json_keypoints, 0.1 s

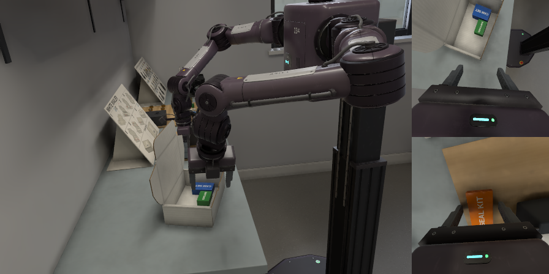R 483 -304 886, 0 1 -100, -17 -99 -1, 83. L 456 243 1030, 2 -41 -91, -100 6 -5, 80. Base. Camera 542 1005 1476, -10 -92 -38, -99 14 -8
{"right": {"points": [483.1, -304.7, 1005.7, 492.2, -253.4, 886.0, 474.4, -354.7, 885.5]}, "left": {"points": [453.2, 291.8, 1139.9, 405.9, 246.0, 1027.9, 505.3, 239.7, 1032.9]}, "base": [0.0, 0.0, 0.000]}

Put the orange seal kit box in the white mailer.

{"right": {"points": [483.1, -304.6, 1005.8, 488.6, -273.1, 886.0, 477.7, -335.0, 885.7]}, "left": {"points": [453.5, 291.6, 1139.8, 406.1, 245.7, 1027.8, 505.6, 239.5, 1032.8]}, "base": [0.0, 0.2, 0.000]}
